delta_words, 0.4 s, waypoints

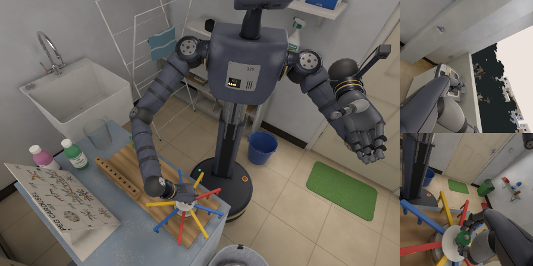R -44 873 386, 0 100 0, 95 0 30, 24, tips 14 27 124, 26 66 125, 6 66 125, -10 43 56, -22 42 51. L 340 346 299, -68 -4 -73, -68 -33 65, 96, tips 15 12 123, 21 -106 124, 4 -106 125, -13 -107 122, -28 -104 102. Base. Camera 1003, 2 76 65, 100 -2 0

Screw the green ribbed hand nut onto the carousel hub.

R down 3 cw 47 close 14t505535485i496482494m499483493r500500500l501500501 L up 1 near 2 tipaway 0 B500500500
